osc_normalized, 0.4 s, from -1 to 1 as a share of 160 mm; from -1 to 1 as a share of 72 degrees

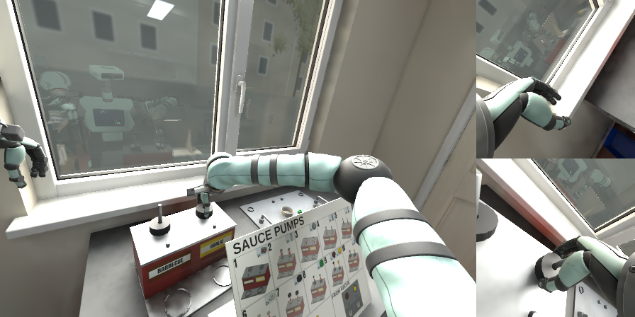R 648 -252 156, -1 0 -100, 99 -12 -1, 47, tips 13 9 105, 20 69 106, 5 69 105. L 719 124 296, 0 0 -100, -96 28 0, 34, tips 13 -16 105, 20 -62 105, 5 -63 105. Base. Head -32 10. Camera 189 -50 519, 78 -53 -34, -52 -85 11

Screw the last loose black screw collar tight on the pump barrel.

[0.001, -0.002, -0.002, -0.002, -0.007, -0.660, 0.21, 0.000, 0.000, 0.000, 0.000, 0.000, 0.000, 0.000, 0.000, 0.000, 0.001, 0.002, 0.000, 0.000, 0.000, 0.000, 0.15, 0.000, 0.000, 0.000, 0.000, 0.000, 0.000, 0.000, 0.000, 0.000, 0.000, 0.000, 0.000, 0.000, 0.000]
